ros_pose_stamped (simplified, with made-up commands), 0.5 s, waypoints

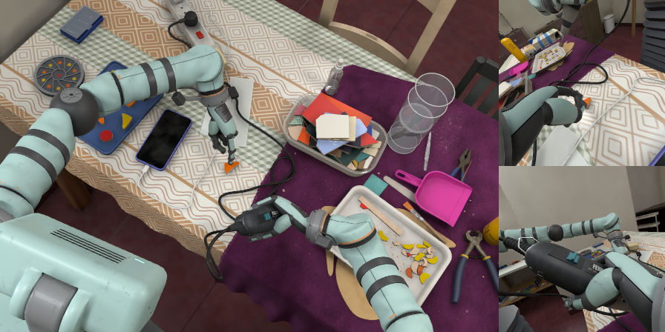R 445 -27 164, -79 49 -37, 50 86 8, 13, tips 12 14 106, 21 47 104, 5 33 91. L 583 177 34, -34 7 -94, -8 99 11, 0, tips 28 -66 79, 24 -92 102, 5 -34 54. Base. Camera 126 -202 1155, 38 23 -90, 63 -77 7
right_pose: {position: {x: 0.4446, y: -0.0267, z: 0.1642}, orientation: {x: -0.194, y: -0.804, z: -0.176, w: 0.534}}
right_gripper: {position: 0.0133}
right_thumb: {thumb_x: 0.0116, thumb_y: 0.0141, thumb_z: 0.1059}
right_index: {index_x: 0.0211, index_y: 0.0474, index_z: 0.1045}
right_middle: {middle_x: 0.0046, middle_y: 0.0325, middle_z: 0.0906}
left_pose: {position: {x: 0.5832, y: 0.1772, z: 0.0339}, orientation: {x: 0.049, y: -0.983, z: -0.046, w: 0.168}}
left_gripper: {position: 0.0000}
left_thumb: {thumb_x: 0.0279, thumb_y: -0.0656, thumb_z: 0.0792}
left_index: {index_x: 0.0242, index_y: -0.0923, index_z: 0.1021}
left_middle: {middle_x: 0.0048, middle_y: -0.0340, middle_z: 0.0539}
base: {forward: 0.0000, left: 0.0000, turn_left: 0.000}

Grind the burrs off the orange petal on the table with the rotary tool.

right_pose: {position: {x: 0.4449, y: -0.0273, z: 0.1654}, orientation: {x: -0.189, y: -0.806, z: -0.176, w: 0.532}}
right_gripper: {position: 0.0003}
right_thumb: {thumb_x: 0.0149, thumb_y: 0.0286, thumb_z: 0.1051}
right_index: {index_x: 0.0169, index_y: 0.0332, index_z: 0.0988}
right_middle: {middle_x: 0.0051, middle_y: 0.0294, middle_z: 0.0870}
left_pose: {position: {x: 0.5837, y: 0.1859, z: 0.0341}, orientation: {x: 0.094, y: -0.975, z: -0.053, w: 0.196}}
left_thumb: {thumb_x: 0.0280, thumb_y: -0.0662, thumb_z: 0.0798}
left_index: {index_x: 0.0243, index_y: -0.0928, index_z: 0.1016}
left_middle: {middle_x: 0.0049, middle_y: -0.0340, middle_z: 0.0538}
base: {forward: -0.0001, left: 0.0003, turn_left: 0.000}
